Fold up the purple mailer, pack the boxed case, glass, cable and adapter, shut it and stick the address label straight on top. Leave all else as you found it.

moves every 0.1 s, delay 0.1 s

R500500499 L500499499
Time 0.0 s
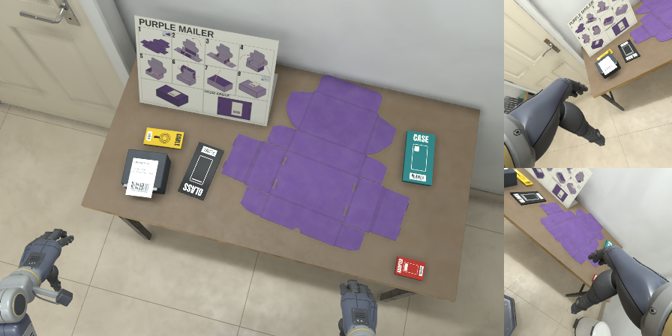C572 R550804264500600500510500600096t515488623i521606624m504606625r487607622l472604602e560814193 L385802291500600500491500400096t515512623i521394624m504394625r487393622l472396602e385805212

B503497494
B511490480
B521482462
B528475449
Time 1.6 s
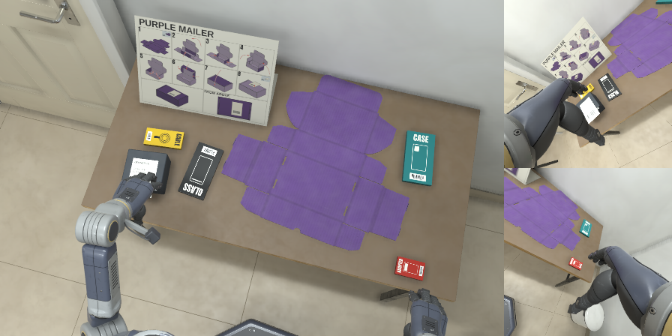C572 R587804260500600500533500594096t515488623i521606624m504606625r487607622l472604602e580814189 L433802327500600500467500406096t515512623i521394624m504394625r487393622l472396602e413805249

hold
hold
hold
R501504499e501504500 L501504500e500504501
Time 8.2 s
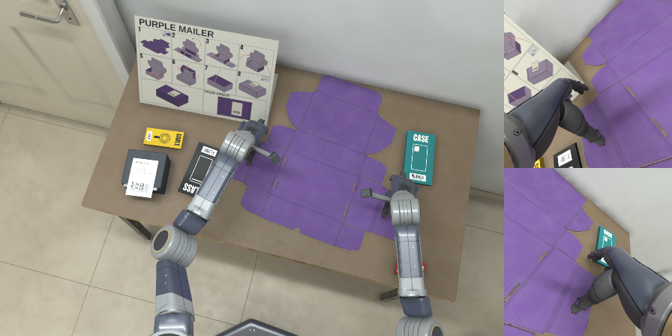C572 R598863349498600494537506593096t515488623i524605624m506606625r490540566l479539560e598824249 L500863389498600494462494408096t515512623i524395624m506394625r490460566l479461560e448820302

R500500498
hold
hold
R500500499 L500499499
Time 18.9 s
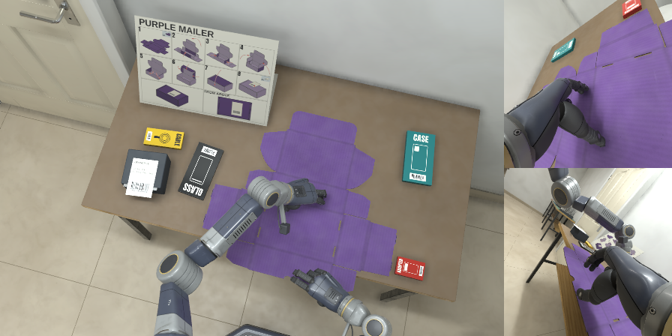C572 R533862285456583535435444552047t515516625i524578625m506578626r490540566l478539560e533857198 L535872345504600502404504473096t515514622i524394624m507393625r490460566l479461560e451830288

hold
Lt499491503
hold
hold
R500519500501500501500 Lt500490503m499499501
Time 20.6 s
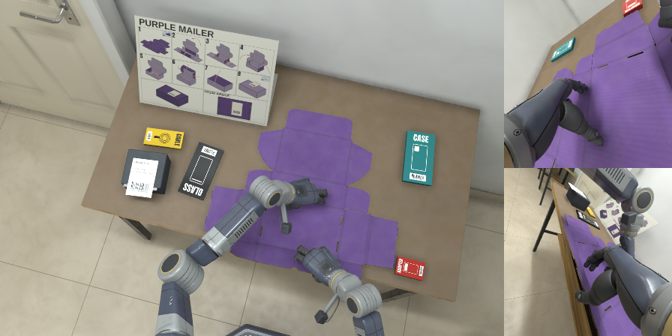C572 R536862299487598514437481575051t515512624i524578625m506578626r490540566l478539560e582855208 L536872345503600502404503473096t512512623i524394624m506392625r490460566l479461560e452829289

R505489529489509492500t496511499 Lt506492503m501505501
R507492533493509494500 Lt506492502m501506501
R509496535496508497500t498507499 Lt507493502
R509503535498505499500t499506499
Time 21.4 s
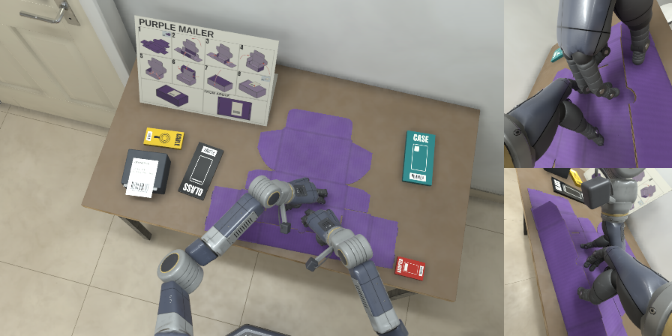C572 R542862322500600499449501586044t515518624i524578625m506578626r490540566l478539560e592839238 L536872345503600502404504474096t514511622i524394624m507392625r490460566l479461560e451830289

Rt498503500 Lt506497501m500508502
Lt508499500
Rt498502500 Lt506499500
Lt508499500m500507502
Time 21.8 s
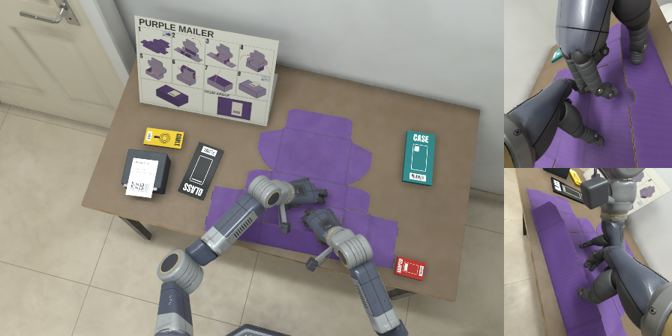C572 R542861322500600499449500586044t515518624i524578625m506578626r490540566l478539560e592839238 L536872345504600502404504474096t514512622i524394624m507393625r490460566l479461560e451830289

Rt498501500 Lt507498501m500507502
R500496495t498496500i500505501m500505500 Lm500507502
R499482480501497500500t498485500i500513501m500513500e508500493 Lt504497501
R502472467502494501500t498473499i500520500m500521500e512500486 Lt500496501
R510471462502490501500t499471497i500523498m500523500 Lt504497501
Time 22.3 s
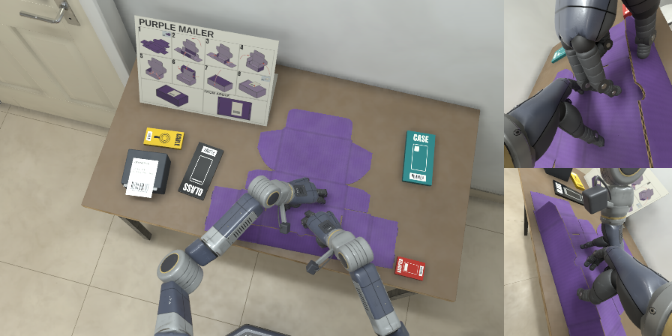C572 R542858318500600500448500585055t514513625i524583626m506583626r490540566l478539560e593839237 L536872345504600502404505474096t514513622i524394624m507394625r490460566l479461560e451830288

R520478461502488502500t500473493 Lt501496501
R529490461501488502500t502491497 Lt506497501
R534498460501488501500t502501501i500501500 Lt505496501
R536502460500488501500 Lt504496501
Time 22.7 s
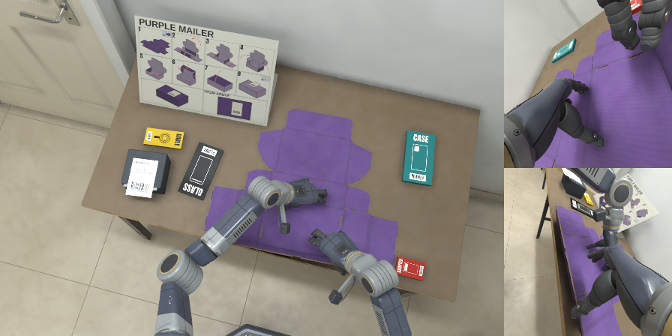C572 R550849302497600504435495576096t514481620i524606624m506605626r490540566l478539560e598842225 L536872345505600502404505474096t513513621i524394624m506394625r490460566l479461560e451830288

R536503460500489501500t501504502 Lt506496502
R536503461500489501500t500502501
R534505463500490501500e497505469 Lt505496502
R528515469500492501500e492507472 Lt506496501
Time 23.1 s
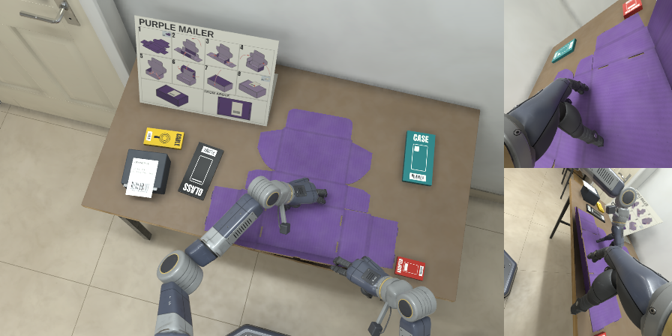C572 R567850285495600505423493564096t515487623i524605625m506606626r490540566l478539560e597847208 L536872345505600502404505474096t513513622i524394624m506394625r490460566l479461560e451830288

R519526479500493501500 Lm500507501
R510535493 Lt501495501
R506535508499498500500
R510523524499497499500 Lt506495502
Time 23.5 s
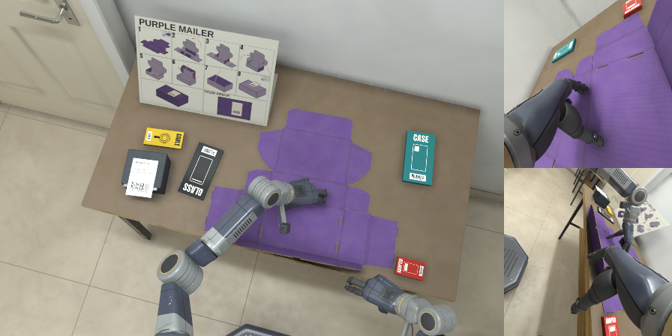C572 R576860276492600506418490556096t515488623i524605625m506606626r490540566l478539560e591852198 L536872345505600502404505474096t513513621i524394624m506394625r490460566l479461560e451830288

R514509535499493499500
R513497539500488500500
R508490541501485500500
R498490542501484500500 Lt505494502
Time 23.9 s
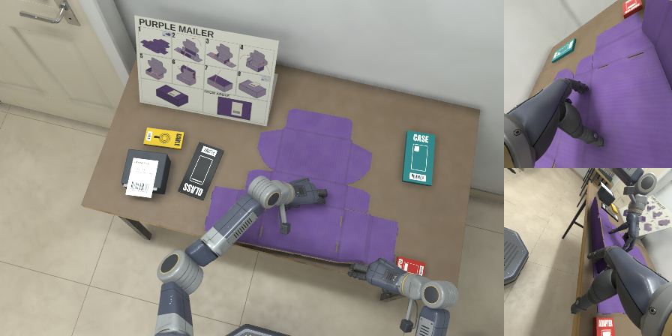C572 R581866289492600503412491547096t515488623i524605625m507606626r490540566l478539560e600845209 L536872345504600502404505474096t513513621i524394624m506394625r490460566l479461560e451830288

R487493540500483500500m499502499 Lt504494502
R478498534498483500500e503473548 Lt506494502
R472503527495484501500m499505499e495477545 Lt505493502m500506502
R468508518492486501500e487482542 Lt503493503
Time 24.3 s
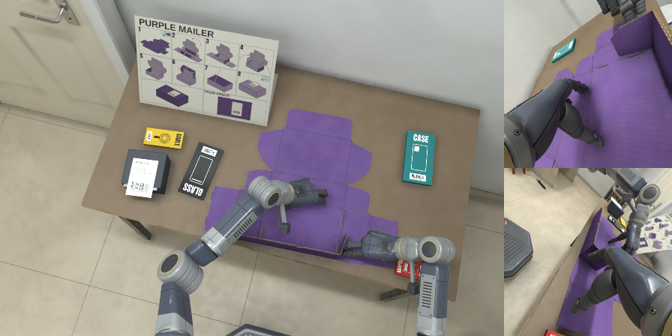C572 R577863307491600499403491522096t515487623i524605625m507604626r490540566l478539560e606832231 L536872345504600502404505474096t513513622i524394624m506394625r490460566l479461560e451830288

R467512508490487501500e483487536 Lt505493503
R471513498490489501500i500504499m500499500 Lt501493502
R478511493492492500500 Lt506493502
R489506494496496500500i501503499
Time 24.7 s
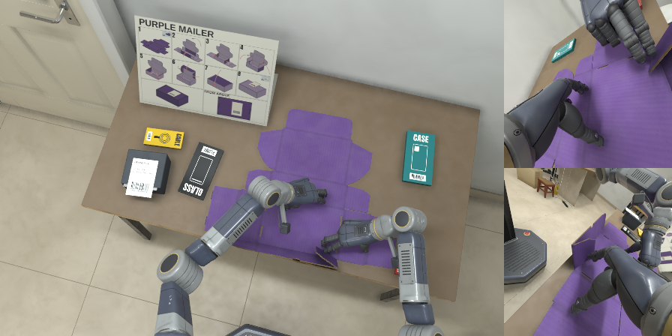C572 R563868310491598483400491503096t515488623i523604625m506608625r490540566l478539560e599826247 L536872345504600502404505474096t513513622i524394624m506393625r490460566l479461560e451830288

R497502497
Lt506493502
Lt505493502m500508501
hold
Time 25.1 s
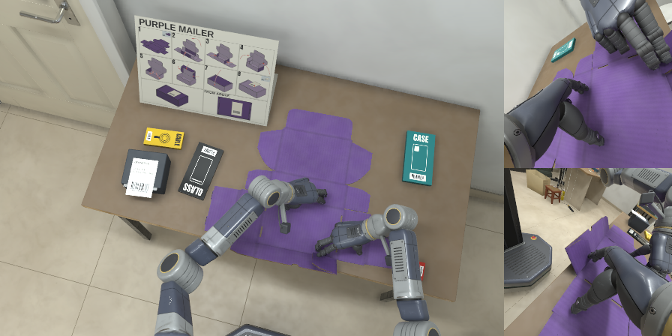C572 R560869309491598480400491500096t515488623i523607624m506607625r490540566l478539560e598827248 L536872345504600502404504474096t514512623i524394624m506393625r490460566l479461560e451830289

hold
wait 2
R508481500503503500500 L497489496
R515461499507507499500 L494468496
R512453493507507499500i501499500 L484460498500500499500t501500500m500499500
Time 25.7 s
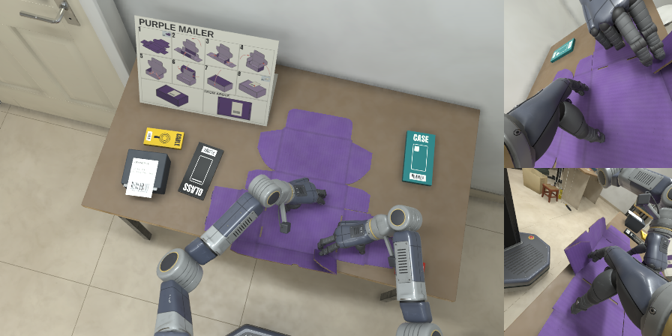C572 R563864309491598483400491503096t515488623i524607624m506607625r490540566l478539560e599826247 L535868345503600501404503474095t518507624i524394624m506400626r490460566l479461560e451829289

R502456487504505500500i500499500e513494490 L470468497500501499500t498505499m500495499e478494502
R485469493503505499500e506496497 L458479498500502499500t497506499m500494499e471499497
R469485503503506497500e497500504 L450486499500503499500e470503492
R458496510503507497500e490503509 L448489499500503499500e471505489
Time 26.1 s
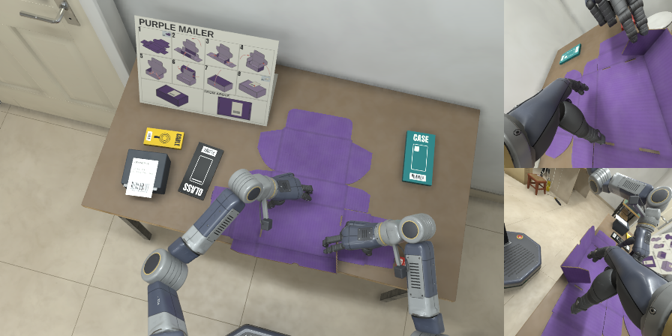C572 R561848307492599492401493512096t515488623i524606624m506607625r490540566l478539560e605825241 L521856344504600502403504476096t516511623i524394624m506395626r490460566l479461560e441828289

R453500513503508497500 L448489499500503499500m500499500e472503489
R451502513504509497500 L448488498499503499500
R453504511504509497500 L448488498499503500500
R461512508503507497500 L450489496500503500500
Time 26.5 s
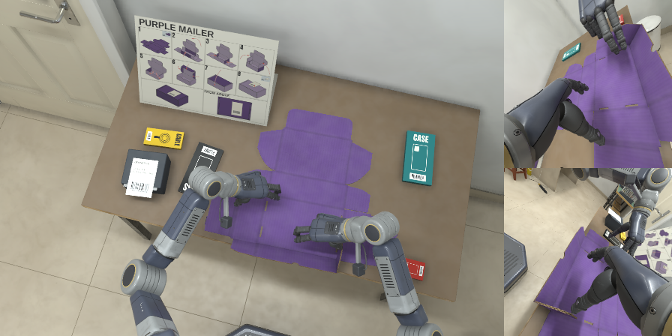C572 R540848313496600497403497524096t515488623i524606624m506607625r490540566l478539560e599826246 L497851343506600501402506480096t515512623i524394624m506394625r490460566l479461560e428830283

R472522505503505498500 L453490493500503499500
R485535501 L461493483
R495543495e494518486 L471496472500502500500e482509479
R499539489e498517482 L481500460500503500500e485514473
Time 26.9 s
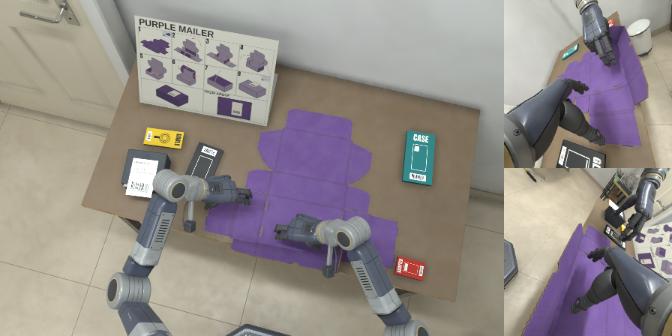C572 R529860315499600500405499530096t515488623i524606624m506607625r490540566l478539560e593831247 L478847338508600502402508483096t515512623i524394624m506394625r490460566l479461560e419832276

R497529484 L487503452e491520467
R495515477 L490504448499502500500e495523464
R493505471 L490503447499502500500e499522463
R492502469 L490504448499502500500e503522461
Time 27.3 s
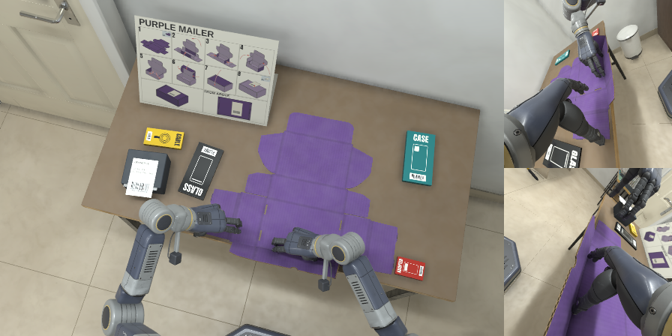C572 R528871307498600501405498530096t514487623i524606624m506607625r490540566l478539560e593839239 L472848317508600502401508487096t515512623i524394624m506394625r490460566l479461560e414840261

R493501472500501500500 L490504448499502500500e502518459
R498499487500507500500 L490504448499502500500e495510457
R503498504500514500500 L491504451499502500500e496507457
R506498512500517500500 L495502470e500505474
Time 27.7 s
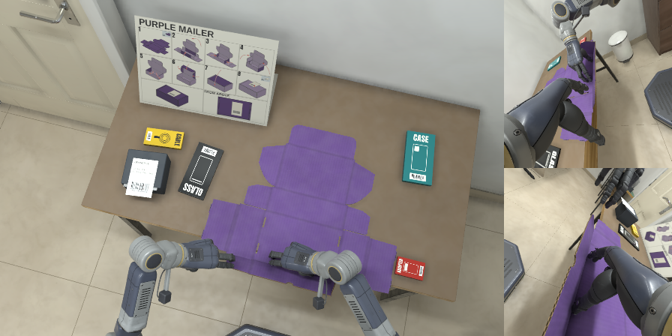C572 R526871298498600501406498534096t514487623i524606624m506607625r490540566l478539560e592844231 L468850297508600502401508489096t515512623i524394624m506394625r490460566l479461560e414848242

R506498513499517500500 L500500490499501500500e500501494
R505499511499516499500
R505501509499516498500 L500501500
R505502506498516497500
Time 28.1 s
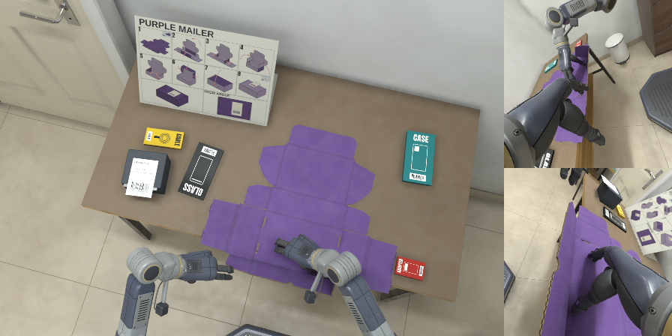C572 R528870304500600500420500560096t515487623i524606624m506607625r490540566l478539560e591845230 L467850289508600501401509490096t515512623i524394624m506394625r490460566l479461560e414850235

R505503505498515497500
R504505504498512498500
R504509502498508498500
R504510501m498499501
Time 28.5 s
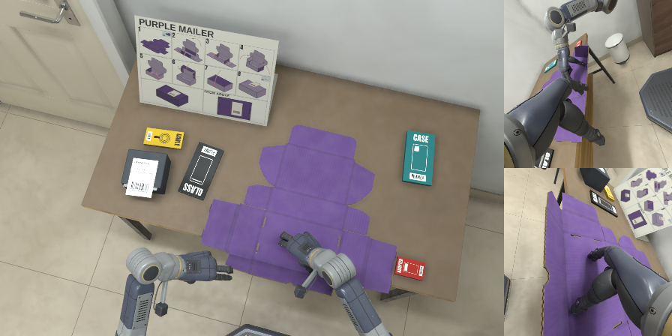C572 R529871306502600497433503575096t515487623i524606624m509607624r490540566l478539560e589846230 L467850289508600501401509490096t515512623i524394624m506394625r490460566l479461560e415849235

L501500500
Rm496498502
hold
R503508500497501497500m495498502
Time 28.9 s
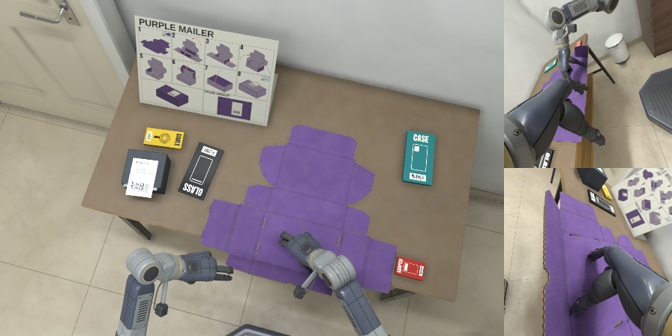C572 R529871306501600499434502575096t515487623i524606624m510607624r490540566l478539560e589846229 L467850289508600501401509490096t515512623i524394624m506394625r490460566l479461560e415849235

Rm494498503
L501500501
Rm493498503
Rm493498502
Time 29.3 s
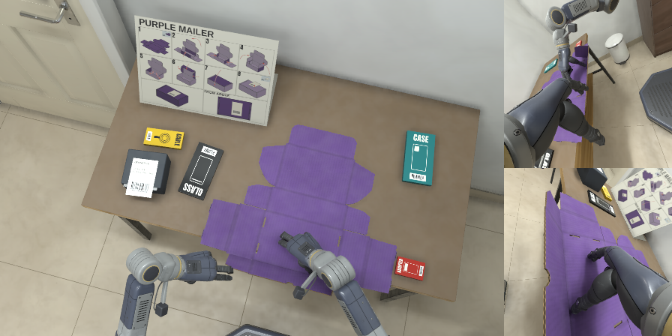C572 R529871306501600499434501575096t515487623i524606624m509607625r490540566l478539560e589846229 L467850289509600501401509490096t515512623i524394624m506394625r490460566l479461560e414849235

Rm493498502 L500500501
Rm493497502
hold
Rm494497502 L502511501
L504532502
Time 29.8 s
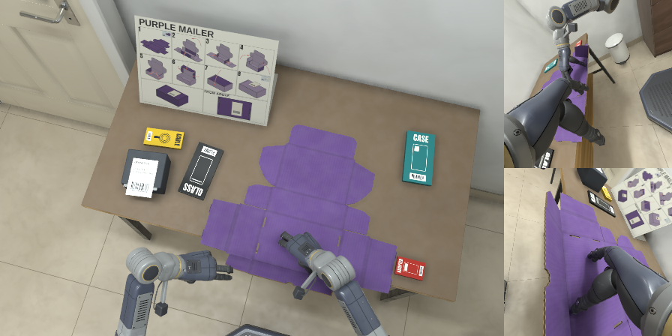C572 R529871306501600499434501575096t515487623i524606624m506607625r490540566l478539560e589847229 L467851289509600501401509490096t515512623i524394624m506394625r490460566l479461560e414849235

L506539507500501500500
L506532517500502500500
L505520527500504500500
Rm496495501 L504508535500507500500
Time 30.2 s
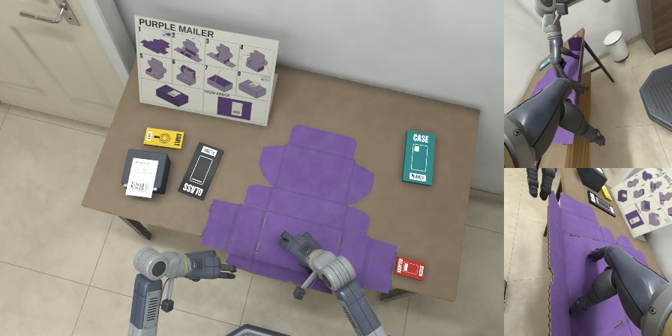C572 R529871306501600500434501575096t515487623i524606624m505608625r490540566l478539560e589847229 L469865293509600501401509492096t515512623i524394624m507394625r490460566l479461560e422854231

Rm497495501 L507497538500510500500
L513490538501513500500m499500500e482473556
Rm497495502 L521489533501515500500e492472555
Rm498495502 L529491527500516500500
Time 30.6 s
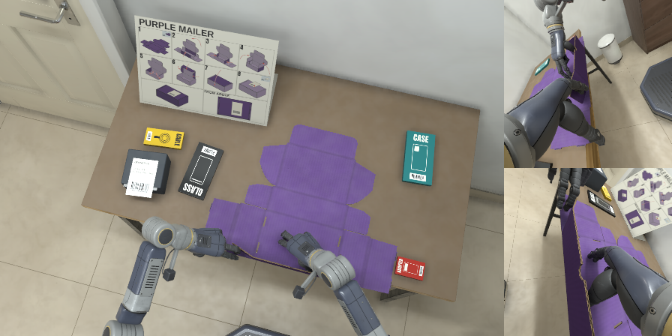C572 R529871307501600500434501575096t514488623i524606624m505607625r490540566l478539560e589847229 L472865309508600499401509508096t515512623i524394624m507395626r490460566l479461560e413844251

L534496519499516500500m499498499
L536501511497515501500
L535506503494514502500m499497499
Rm498494502 L532510495491513504500
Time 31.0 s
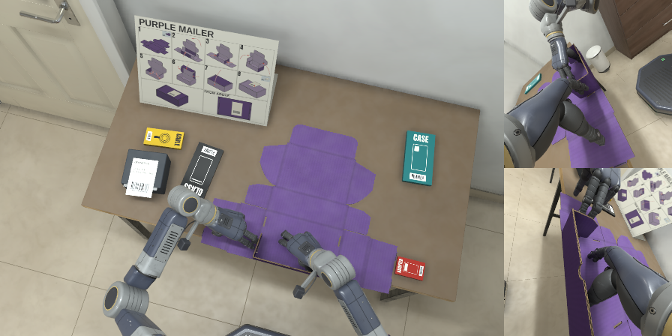C572 R529871307501600500434501576096t515487623i524606624m505607625r490540566l478539560e589846229 L486863318507600494406508532096t515512623i524394624m506395625r490460566l479461560e418835273

L527512488491511504500m500499500
Rm498494503 L520513483492509504500i500498499m500501500
Rm498494503 L511510485494506503500
L504504493498503501500i500497499
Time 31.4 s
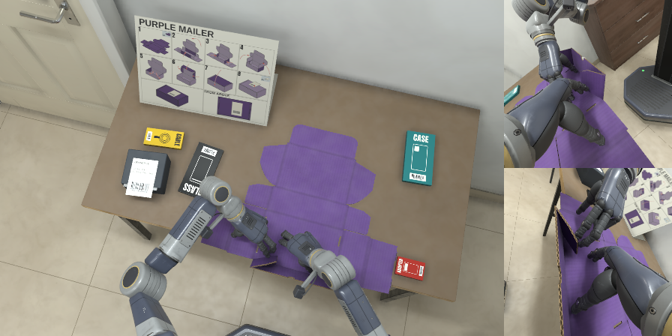C572 R529871307501600500434501576096t515487623i524606624m506607625r490540566l478539560e589847229 L496867315500598481412509546096t515512623i524396625m506393625r490460566l479461560e429832282

R503509499 Li500498500
Rm498493502 L500500500
hold
Rm499493502
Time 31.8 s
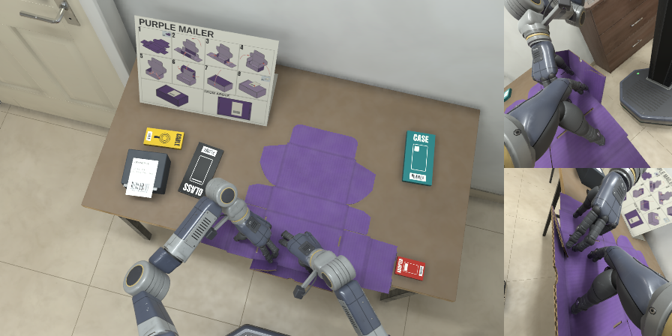C572 R529871307501600500435501576096t515487623i524606624m506607625r490540566l478539560e589847229 L498869312498598478414509549096t515512623i524393624m506394625r490460566l479461560e430832282

L496490501501498500500t500492501i500508501m500510500e492496500
L488472504505494498500t500488501i500513501m500513500e482494497
Rm498493502 L485459502506493497500t500488500m500513500e479495494
L487456494504495497500t500488500m501513500e483495495
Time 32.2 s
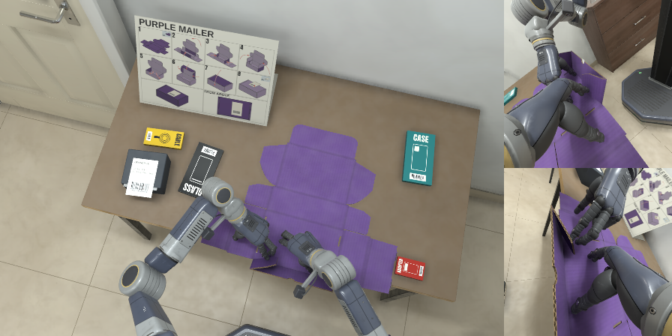C572 R530871307501600500435501576096t515487623i524606624m507607625r490540566l478539560e589847229 L496864313500598481412508546088t515505624i523403627m506402625r490460566l479461560e426831281

L490463495503496496500t500489500i500507499m501511500e487495496
L493474505503496494500t500494500i500509499m500505500
Rm498492502 L495486516503495490500t500495500i500504500m500504500
L497496525504494487500t500499500m500501500
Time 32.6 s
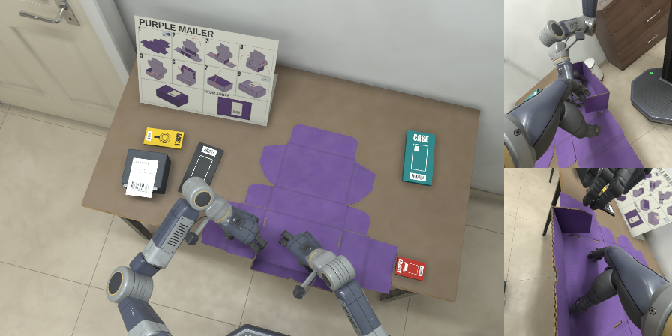C572 R530871307501600500435501576096t515487623i524606624m506607625r490540566l478539560e589846229 L491847313508599488409512540063t515492624i523414625m507415625r490460566l479461560e420829279

L498502531505493486500t500493500i500502500m500504500r500500499l500499499
L498503532505493485500t500499500m500501500
L498503532505493485500t500495500i500503500m500503500
L499503532505493486500t500502500m500499500
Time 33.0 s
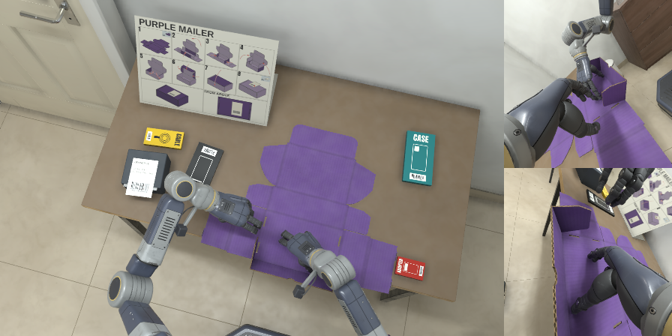C572 R529871307501600500435501576096t515487623i524606624m506607625r490540566l478539560e589846229 L491847326530595497410529532055t515487624i523416625m506418625r490460566l479461559e420832277

R505509498499500499500 L499503532505493486500r500500501l500500501e504503501
R508508497506500501500 L499503532505493485500e505502502
R509506497510501501500 L499504530505494486500
R505505496511500499500 L500506526505494487500
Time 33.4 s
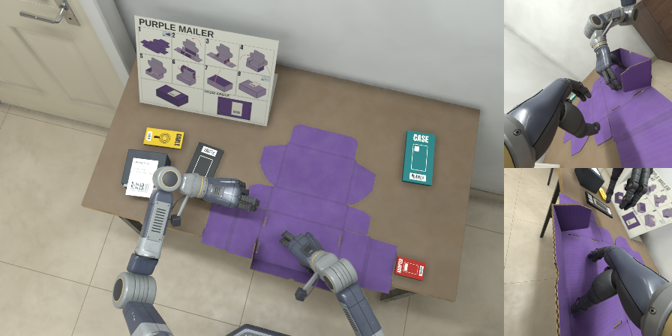C572 R530872307499600506435495576096t516487623i524606624m506604626r490540566l478539560e588849224 L490848341550586508416547525057t515489624i523417625m506417625r490460566l478461560e422834277

R503506495512499497500 L504515519504495490500
R503506495513500497500t497500500m500499500 L509528510503497494500
R503506497511500498500m500500499e485510474 L510528504501498497500
Rt497498499m501501499e493504486 L506514501
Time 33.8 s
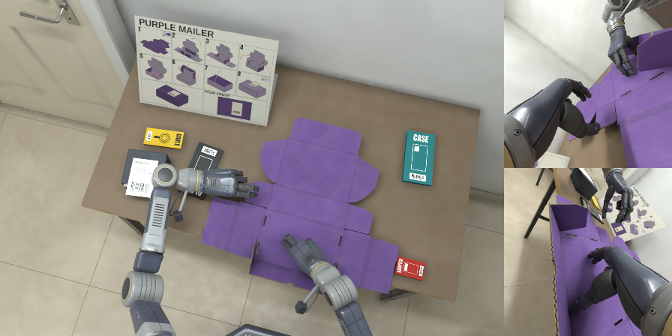C572 R531871306501597524435482574096t517489623i524606624m505602627r490540566l478539560e582855213 L492855350562577516422559523057t515489624i523417625m506417625r490460566l478461560e428836277

Rm501501499
R503507501m501502500
Rt496498499
Rt496498499m501503500
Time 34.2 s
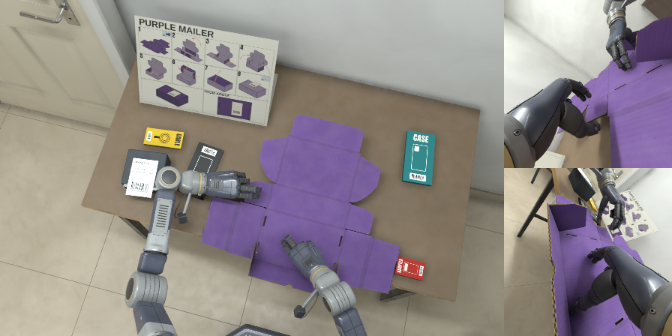C572 R531871306502596528435480574096t516489623i524606624m505603626r490540566l478539560e581855210 L493859351563576517423559522057t515489624i523417625m506417625r490460566l478461560e429837277

Rt496497499m501503500
Rm501504500 L501499499
hold
Rm501503499
Rt496497498
hold
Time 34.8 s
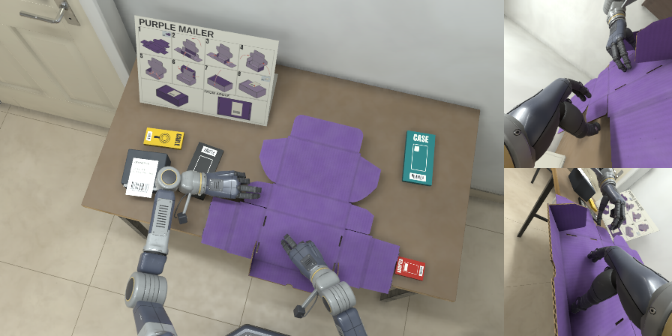C572 R531871306502596528436480574096t516489623i524606624m506607626r490540566l478539560e581855210 L493858351563576517423559522057t515489624i523417625m506417625r490460566l478461560e429837277

Rt495497498 L502501499
Rt495496498 L506510500
L511517501
Rm500499501 L518510498
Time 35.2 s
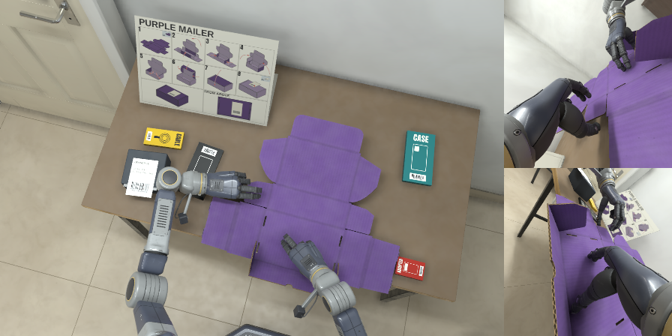C572 R531871306502596528436480574096t515488623i524606624m507608625r490540566l478539560e581855210 L494860351563576517423559522057t515489624i523417625m506417625r490460566l478461560e430837277

L522497494501500501500
Rt496497499 L518481490501499504500e495503495
R504506500500498500500 L512471488500498508500
R503507501496499500500m500499500 L515472490497498510500t500499500
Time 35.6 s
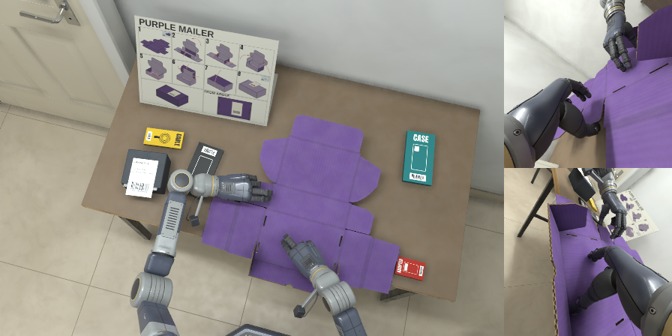C572 R531871306502596528436480574096t514486622i524606624m507607625r490540566l478539560e581856210 L502860349561578517421557522058t515490624i523417625m506417625r490460566l478461560e431838276

R503507503491499500500t497499499 L523481494493498512500
R503508504487499500500 L530492498490498513500
R503508503486500500500t498500500 L534501501489498512500t500498500
R503507502487500500500m500498500 L534509500490499510500
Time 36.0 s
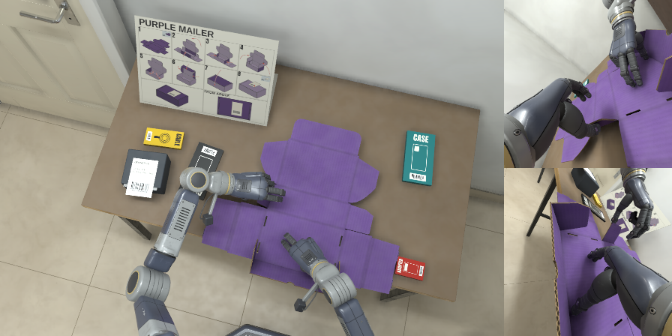C572 R531872307502599516435490576096t514486622i524606624m506607625r490540566l478539560e586852219 L510852346545589511411544515059t515491624i523417625m506417625r490460566l478461560e431833281

R503506501488499499500t498501500 L534515499492499508500t500497500e523486517
R502506500491499499500m499498501 L532520497494499507500e522490512
R501507500493499499500t502502501 L529523495497500506500
Rm498496503 L522524495499500505500
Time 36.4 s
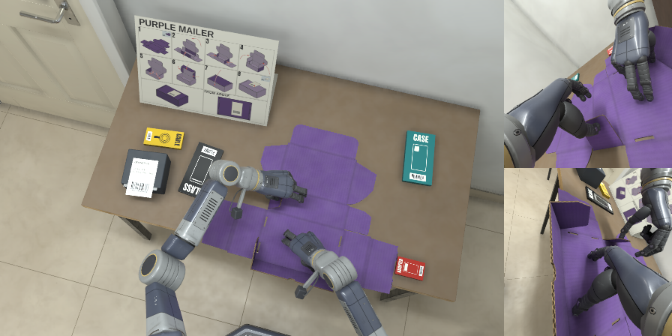C572 R532872307502600500436501576096t512486622i524606624m507608623r490540566l478539560e589847228 L525858346533594499406533508057t515489624i523417625m506417625r490460566l478461560e441827289

Rt503501501 L515522496500500503500
R501508498m498496503 L508514498
Lt500499501
Rm498496503
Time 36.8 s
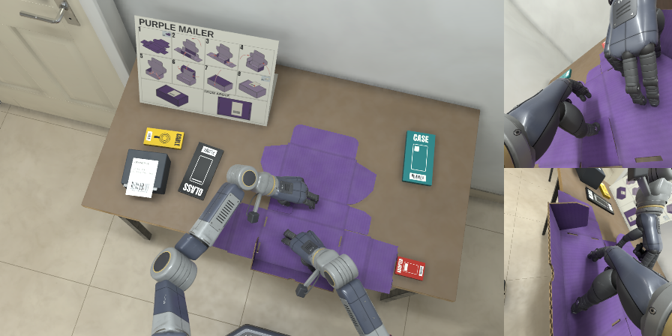C572 R531871307502600499435502576096t515488623i524606624m507607624r490540566l478539560e589846229 L532867344528596497404528508057t515489624i523417625m506417625r490460566l478461560e447828290

L500502500500500500500
R502505498496500498500t500504501i500492502m499493502 L499499500t500504500i500496500m500496500
R503487498498500500500t500512501i500483501m500487500 L497481500500500498500t499514499i500487500m500487500
R503466498501500501500i500484501 L495459501500500497500t500524498i500480500m500479501
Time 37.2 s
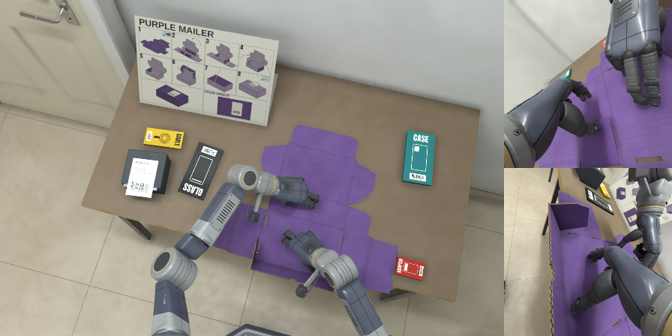C572 R531871307501600499435502576096t515489623i524605624m507607625r490540566l478539560e589846229 L532867344527596497404527508058t515489625i523416625m506416625r490460566l478461560e447827290

R502451498503500503500t500513500i500488500m500490499 L495448498t500527495i500482499m500481500e490484509
R503450497504500503500t500512500m500488500 L497449492t500513498e491482510
R514460495504498503500t500506500i500495500m500489500 L497461484500502502500t500502499
R528473493504495504500t500506500i500496500m500495500 L496475476501503505500
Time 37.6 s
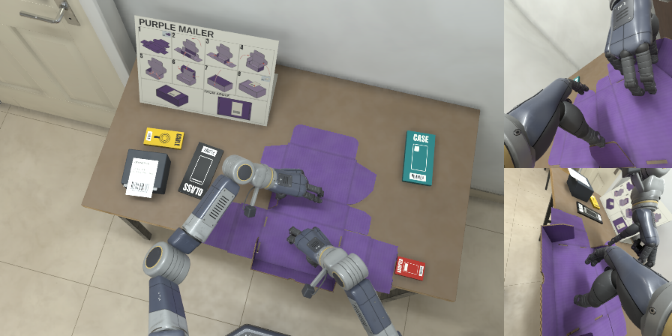C572 R533853307497600503436496576069t515504624i524587625m506590625r490540566l478539560e593842234 L530847344529596498405529508096t515516622i523395625m507395625r490460566l478461560e443822293

R540484492504493504500i500499500e516498480 L495491465502504509500t500497501
R547490490503491504500t500513499i499495500m500496499r500500498l500500498 L494502454502505512500
R550493489503491504500t500503500i500498500m500498500r500499500l501500500 L492508450501505512500e488504495
R549494490503491504500t500509500i500494500m500494500r500500498l501500498 L493510450501505512500e490502496
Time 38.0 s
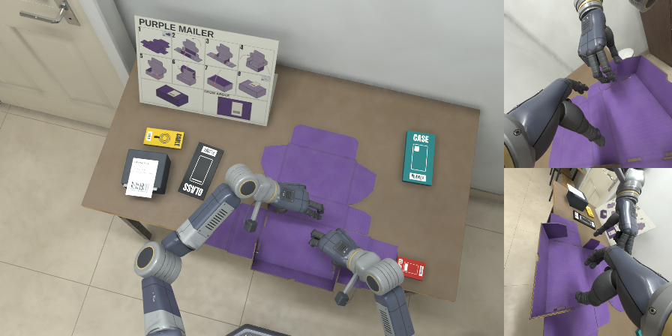C572 R549844304491599509429487569057t515512624i524583625m506584625r490540566l478539559e599841226 L528841329517599499402517514096t515513623i523394624m507394625r490460566l478461560e437822292

R546496495505490504500t500495500i500502500m500501500r500500501l500500501 L499512452501505510500e496505496
R543498501507490505500l500500501 L505516456501503506500e501509495
R533501507509491505500 L507527467500502503500e501515491
R523504513510493505500 L505537480e500520486
